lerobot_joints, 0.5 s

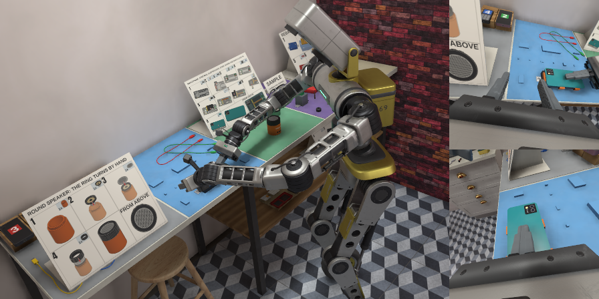R joints 30 42 -50 100 -140 32 11, 539 -123 49, 68 50 -53, 60 -80 1, 0. L joints 74 29 -82 61 -64 38 -49, 646 62 144, 41 -71 -57, -87 -49 0, 60. Torso joints 437. Base. Camera 577 1449 1125, -5 -85 -53, -98 14 -13
{"right_j1.pos": 30.2, "right_j2.pos": 42.3, "right_j3.pos": -50.1, "right_j4.pos": 99.9, "right_j5.pos": -140.0, "right_j6.pos": 32.2, "right_j7.pos": 10.7, "right_grip.pos": 0, "left_j1.pos": 74.4, "left_j2.pos": 28.7, "left_j3.pos": -82.4, "left_j4.pos": 61.4, "left_j5.pos": -63.6, "left_j6.pos": 38.0, "left_j7.pos": -48.8, "left_grip.pos": 54, "t1.pos": 437.1, "forward.pos": 0.0, "left.pos": 0.0, "turn_left.pos": 0.0}

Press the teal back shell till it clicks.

{"right_j1.pos": 33.5, "right_j2.pos": 46.5, "right_j3.pos": -47.9, "right_j4.pos": 109.9, "right_j5.pos": -137.9, "right_j6.pos": 42.1, "right_j7.pos": 15.6, "right_grip.pos": 42, "left_j1.pos": 74.5, "left_j2.pos": 28.7, "left_j3.pos": -82.4, "left_j4.pos": 61.5, "left_j5.pos": -63.7, "left_j6.pos": 38.0, "left_j7.pos": -48.7, "left_grip.pos": 54, "t1.pos": 437.6, "forward.pos": 0.1, "left.pos": 0.0, "turn_left.pos": 0.0}
